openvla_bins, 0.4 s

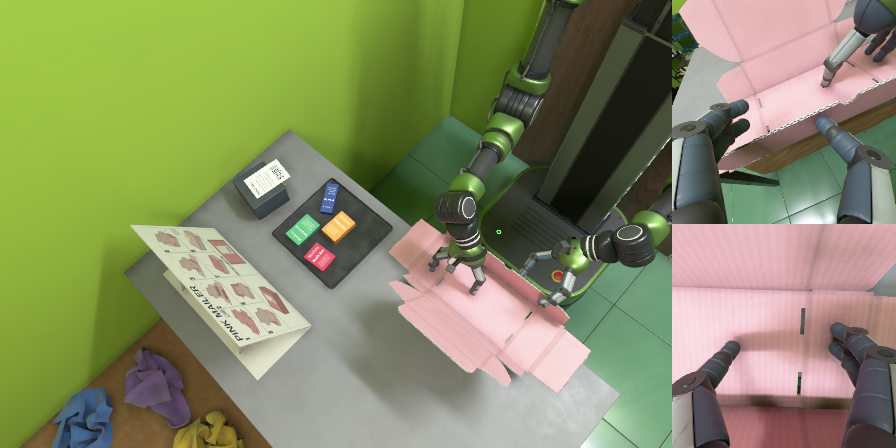R 307 139 1326, -11 62 77, -79 -53 32, 100, tips 0 -59 146, 12 58 147, -12 58 147. L 480 152 1235, -68 67 29, -32 -64 70, 73, tips 0 44 146, 12 -46 147, -12 -46 147. Base. Camera 1304, -12 -43 -90

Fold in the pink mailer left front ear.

128 128 128 128 128 128 207 128 128 128 128 128 128 128 127 128 167 137 118 153 142 108 175 128 134 128 128 125 128 128 124 128 128 128 128
